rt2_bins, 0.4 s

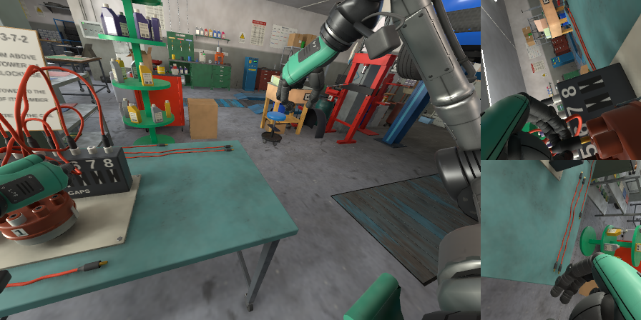R 458 -381 1148, 22 -57 -80, 67 68 -30, 24, tips 15 27 125, 24 66 125, 7 66 125, -10 41 66, -21 39 59. L 620 166 961, 89 30 -35, -35 93 -10, 9, tips 15 -37 123, 23 -61 125, 6 -60 124, -10 -43 56, -22 -42 51. Base. Head -30 22. Camera 179 -46 1234, 70 -46 -54, -49 -87 11

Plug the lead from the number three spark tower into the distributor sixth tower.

0 128 128 128 128 128 128 191 128 128 128 128 128 128 128 128 128 128 128 128 128 128 128 128 128 126 128 128 128 255 128 128 128 128 128 128 128 128 128 128 128 128 128 128 128 128 128 128 128 128
